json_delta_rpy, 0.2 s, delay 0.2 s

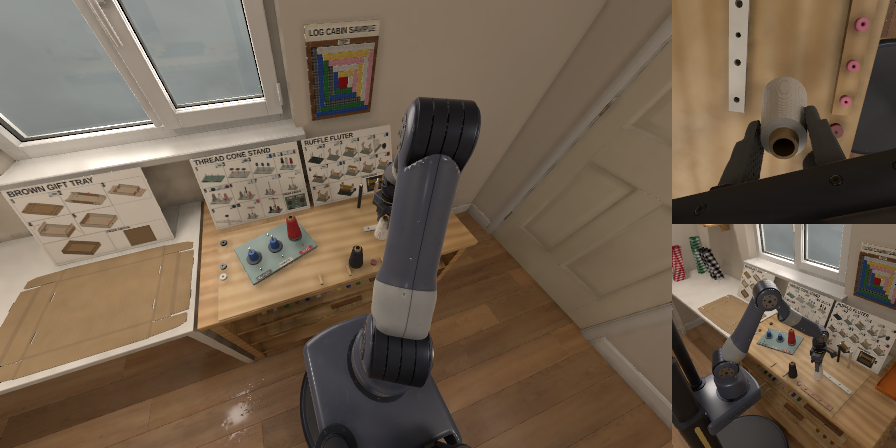R 464 -206 885, 1 -1 -100, -94 -35 -1, 39. Base. Camera 13 129 1533, 60 -19 -78, -31 -95 0

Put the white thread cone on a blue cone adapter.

{"arm": {"position": {"x": 11.0, "y": 49.2, "z": 17.9}, "rotation": {"roll": 0.2, "pitch": 0.0, "yaw": 0.0}, "grip": 0.28}}
